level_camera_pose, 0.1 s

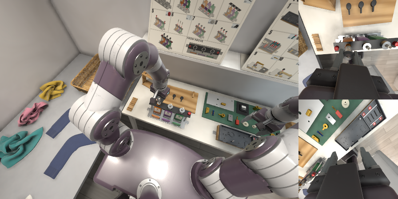R 523 604 195, -1 100 1, 59 1 -80, 74. L 61 615 372, 5 100 7, 81 0 -59, 31. Base. Camera 819, 0 86 51, 100 0 0
R631651299499600501559501420074 L515654343505600507581500441031 B500500500

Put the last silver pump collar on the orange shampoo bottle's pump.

L515656343506600507581500441020
